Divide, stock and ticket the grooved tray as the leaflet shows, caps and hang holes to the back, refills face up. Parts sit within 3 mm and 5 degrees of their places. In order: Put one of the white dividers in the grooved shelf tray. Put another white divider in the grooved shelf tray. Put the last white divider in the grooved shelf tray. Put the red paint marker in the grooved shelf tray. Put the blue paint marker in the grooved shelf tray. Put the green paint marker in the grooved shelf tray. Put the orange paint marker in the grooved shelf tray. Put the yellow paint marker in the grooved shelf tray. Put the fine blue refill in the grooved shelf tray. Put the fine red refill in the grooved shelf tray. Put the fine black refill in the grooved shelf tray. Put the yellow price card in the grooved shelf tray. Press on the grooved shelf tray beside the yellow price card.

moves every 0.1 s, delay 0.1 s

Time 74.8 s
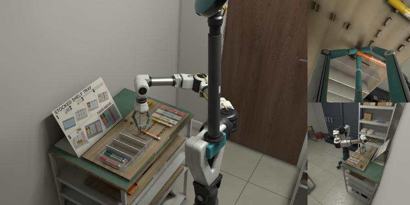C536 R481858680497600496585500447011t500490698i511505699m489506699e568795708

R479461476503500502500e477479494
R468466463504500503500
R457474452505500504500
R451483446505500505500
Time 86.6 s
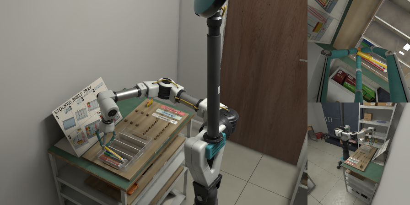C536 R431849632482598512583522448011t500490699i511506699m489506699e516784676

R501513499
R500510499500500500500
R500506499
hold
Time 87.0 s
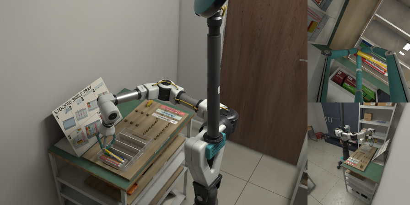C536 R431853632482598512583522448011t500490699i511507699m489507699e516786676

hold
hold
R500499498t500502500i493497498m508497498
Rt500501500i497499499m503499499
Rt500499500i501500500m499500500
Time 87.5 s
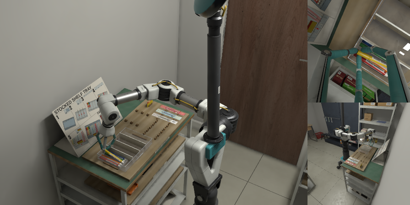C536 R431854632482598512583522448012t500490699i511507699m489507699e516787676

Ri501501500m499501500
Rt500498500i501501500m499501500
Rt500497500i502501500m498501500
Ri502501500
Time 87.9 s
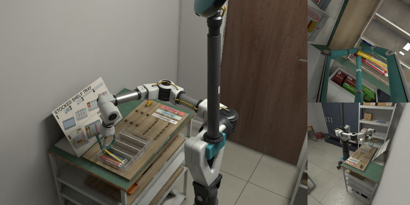C536 R431854632482598512583522448016t500487699i513508699m487508700e516787676

Rt500497500
Rt500497500
hold
Rm499500500
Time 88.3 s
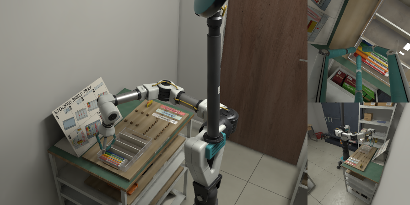C536 R431854632482598512583522448021t500484699i515509699m486509700e516787676

hold
Rt500499501
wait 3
R501491499
R502481501500500499500
R506471507499500498500
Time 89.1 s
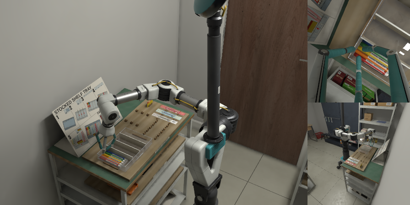C536 R432851632482598512583522448022t500482700i515509699m485509700e516785676

R510467512498500496500
R511472515497500496500
R510480513497500496500
R507489508
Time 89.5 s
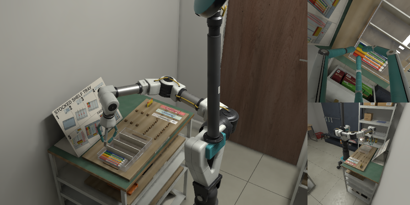C536 R436842637487599509584516448022t500482700i515509699m485509700e519781679

hold
hold
hold
hold
Rt500489503i510506503m490506503
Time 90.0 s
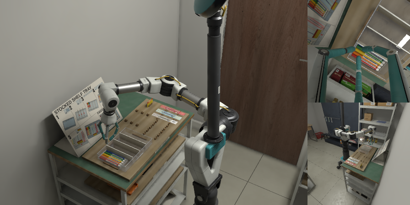C536 R436841637487599508584515448022t500482700i515509699m485509700e520781679

Rt500463506i532519506m468519506
Rt500440502i550529503m447531502
R500499499t500440496i552530497m447531496
Rt500461494i536521494m465520494
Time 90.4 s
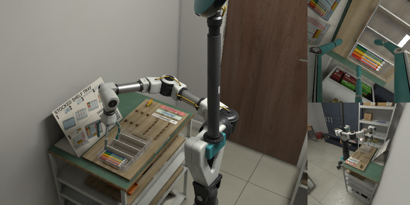C536 R436841637487599508584515448143t500420703i566538704m432539704e520781679

Rm484509496
hold
hold
R501494500t500503500i498499500m502499500
R504489503t500508500i493496500m507496500
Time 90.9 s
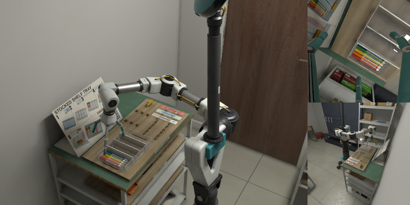C536 R436841638487599508584515448175t500404700i583548700m417548700e520781679

R511488511t500511500i490494500m510494500
R518492521t500510499i491495499m509495499
R523497529500501499500t500510499i491495499m509495499
R526500532t500511500i490494500m509495500
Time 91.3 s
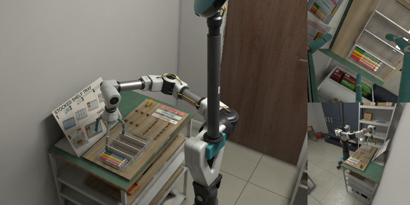C536 R440838642487599508584515448152t500417700i571541700m429541700e525780684

R527501533t500512500i489494500m510494500
R527502533t500512500i489494500m511494500
R527502533499500499500t500512500i490494500m510494500
R527502533t500512500i489493500m510494500
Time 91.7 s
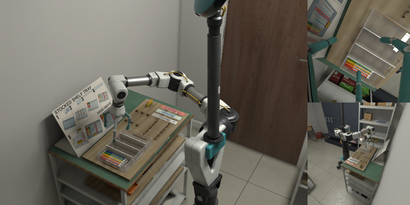C536 R449839655488599508583515447120t500433699i557533699m442534699e536781693

R527502533t500512500i489493500m511494500
R527501533t500512500i489494500m510494500
R527501533t500512500i489494500m510494500
R527501533t500512495i489494493m510494498
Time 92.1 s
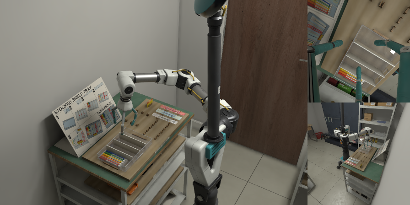C536 R459839667488599507584514447089t500450699i543525699m455526699e547783700

R527502533500500499500t500512484i490494482m510494488
R527502533t500512474i490494471m510494479
R527502533t500508478i497498487m509495473
R527502532500500499500t500504487i498498488m503498487
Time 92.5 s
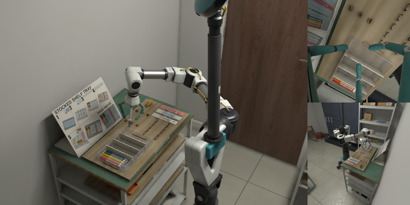C536 R468840679489599507584513447053t500467677i527516675m471517682e559784705

R527501533t500501496i500500497m501499494
R527501533t500503499i496498495m502499502
R527501533t500501498i499500497m501499495
R527502533500500499500t500502499i498499499m502499499
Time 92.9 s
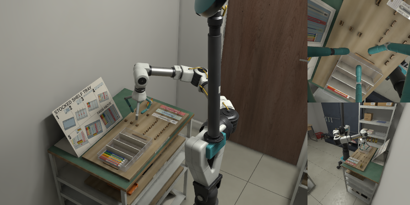C536 R477841691489599507584513447046t500471669i525515669m474515672e571786709

R527502533t500503498i496498499m504498498
R527502533t500499499i501500499m500501498
R527501533i502501499
R527501533e530499502
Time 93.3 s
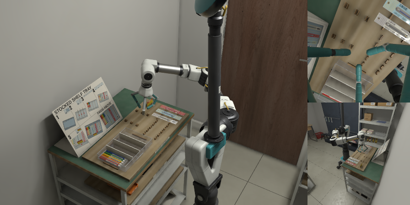C536 R488843704490599506584512447045t500471667i525514667m475515668e582787710

R527501533500500499500
R527501533
R527501533
R527502533
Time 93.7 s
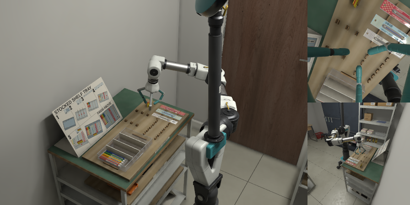C536 R497843716491599506584511447047t500470667i526515667m475515667e592787711

R527501533
R527502532
R524504528500500499500
R520507523
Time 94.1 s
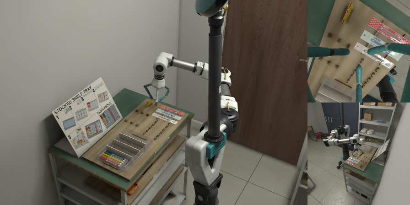C536 R505844727491599506584511447047t500470667i526515667m475515667e600788710

R512508514
R506507507
hold
hold
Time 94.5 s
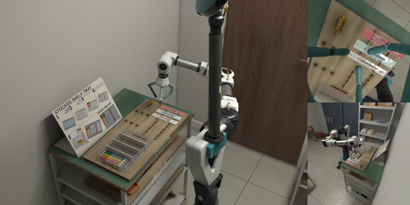C536 R510847732491599506584510447047t500470667i526515667m475515667e602789710

R500499498
hold
hold
R500506498
R500514498
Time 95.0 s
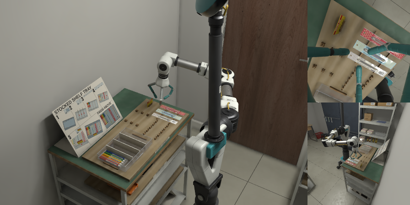C536 R510849732492599506584510447047t500470667i526515667m475515667e602789710

R500527498
R500535498
R501541498
R501539498
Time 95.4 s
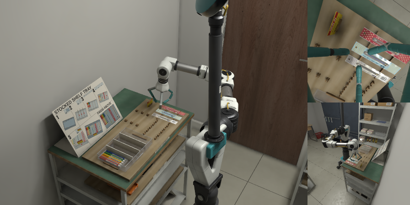C536 R510859732492599506584510447047t500470667i526515667m475515667e603793710

R501531498
R500521498
R500511499500500501500
hold
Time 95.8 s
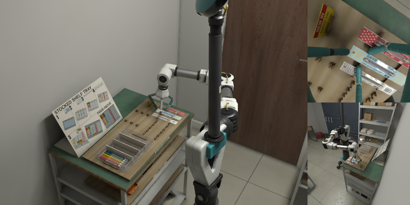C536 R510869732491599506584510447047t500470667i526515667m475515667e603797710

hold
hold
hold
hold
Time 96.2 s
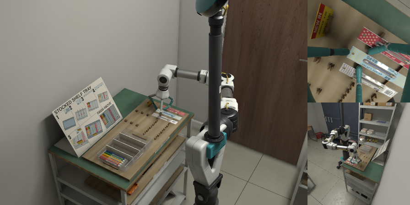C536 R510869732491599506584511447047t500470667i526515667m475515667e604797710

hold
Rt500505500i496498500m504497500
hold
Rt500505500i496498500m504497500
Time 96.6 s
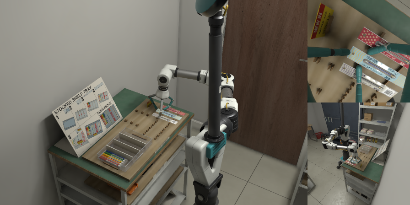C536 R510869732491599506584511447038t500475667i522513667m478513667e604797710

Rt500501499i498499499m502499499
Rt500501499i498499499m502499499
Rt500501500i499499500
R500495498i499499500
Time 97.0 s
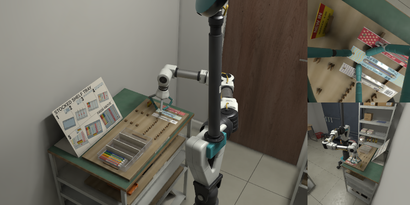C536 R510869732491599506584511447035t500476666i521512667m479512667e604797710

R499488497
R495480491t500501500i498499500m502499500
R488474481501500501500e495490501
R477474467502500503500
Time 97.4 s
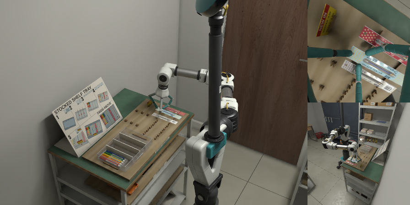C536 R508864730490599506584511447034t500477667i521511667m480511667e603795710

R465477452503500504500t500500501i499500500m500500501
R457482441503500505500
R453484436504500505500
R453485435504500506500
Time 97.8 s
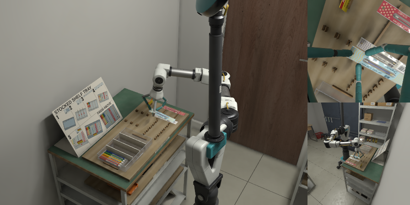C536 R494857712485598510583518447034t500477668i521511668m479511668e593793711

R454485435504500506500i499500500m501500499e455494499
R454485435503500506500e452493497
R453485435503500506500e447492494
R453485435503500506500
